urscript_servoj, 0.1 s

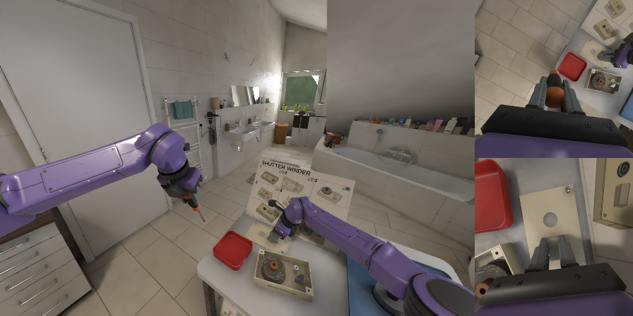R joints 91 13 80 53 91 72 -56, 664 -11 22, 14 40 -91, 94 -33 0, 23. L joints 145 57 66 108 73 107 14, 494 246 297, 39 0 -92, 0 -100 0, 29. Torso joints 687. Base. Camera 141 21 590, 90 21 -38, 23 -97 0
servoj([1.5833, 0.2270, 1.3978, 0.9251, 1.5811, 1.2637, -0.9688]) # right
rq_move(192) # right
servoj([2.5273, 0.9870, 1.1585, 1.8839, 1.2747, 1.8700, 0.2368]) # left
rq_move(176) # left
set_torso([0.687])
set_base([0.000, 0.000, 0.0000])

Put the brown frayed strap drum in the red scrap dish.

servoj([1.5834, 0.2295, 1.3974, 0.9303, 1.5802, 1.2625, -0.9656]) # right
rq_move(130) # right
rq_move(255) # left
set_base([0.000, 0.000, -0.0002])
